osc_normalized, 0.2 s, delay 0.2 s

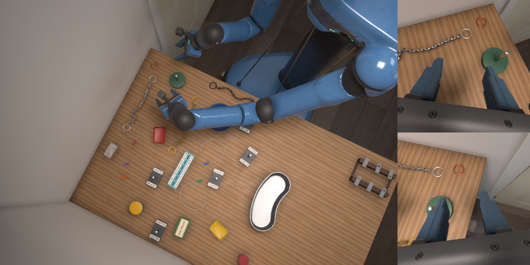R 433 -289 142, 48 -35 -80, -59 -80 0, 46. L 582 -166 128, -1 -66 -75, -100 2 0, 60. Base. Camera 665 211 1526, -8 -13 -99, -82 57 -1

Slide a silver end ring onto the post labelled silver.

[0.000, 0.000, 0.000, 0.000, 0.000, 0.000, 0.01, 0.000, 0.000, 0.000, 0.000, 0.000, 0.000, -0.28, 0.078, -0.038, -0.110]
